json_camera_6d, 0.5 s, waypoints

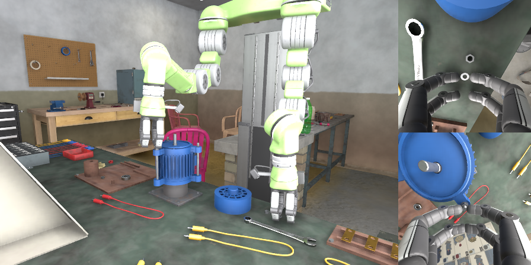R -143 45 751, -9 98 16, 31 18 -93, 6, tips 19 -11 131, 18 11 132, -18 6 129, -18 -6 129. L 235 234 701, 7 99 15, 43 -16 89, 16, tips 18 16 130, 18 -16 131, -18 -15 130, -18 15 131. Base. Camera 356, 1 -98 -18
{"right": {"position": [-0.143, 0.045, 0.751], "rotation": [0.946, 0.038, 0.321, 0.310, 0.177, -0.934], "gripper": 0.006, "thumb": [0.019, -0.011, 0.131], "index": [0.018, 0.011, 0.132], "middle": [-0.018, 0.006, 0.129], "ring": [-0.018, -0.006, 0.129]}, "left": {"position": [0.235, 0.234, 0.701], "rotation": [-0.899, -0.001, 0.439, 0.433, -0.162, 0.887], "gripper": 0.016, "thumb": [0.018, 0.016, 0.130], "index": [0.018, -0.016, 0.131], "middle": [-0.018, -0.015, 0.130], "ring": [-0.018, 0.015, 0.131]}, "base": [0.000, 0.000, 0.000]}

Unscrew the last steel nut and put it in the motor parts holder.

{"right": {"position": [-0.127, 0.047, 0.741], "rotation": [0.123, -0.095, 0.988, 0.992, 0.032, -0.121], "gripper": 0.000, "thumb": [0.018, 0.002, 0.122], "index": [0.018, -0.011, 0.116], "middle": [-0.018, -0.010, 0.118], "ring": [-0.018, 0.011, 0.118]}, "left": {"position": [0.235, 0.233, 0.701], "rotation": [-0.899, -0.001, 0.439, 0.433, -0.161, 0.887], "gripper": 0.016, "thumb": [0.018, 0.015, 0.131], "index": [0.018, -0.016, 0.131], "middle": [-0.018, -0.015, 0.130], "ring": [-0.018, 0.015, 0.130]}, "base": [-0.001, 0.000, 0.000]}
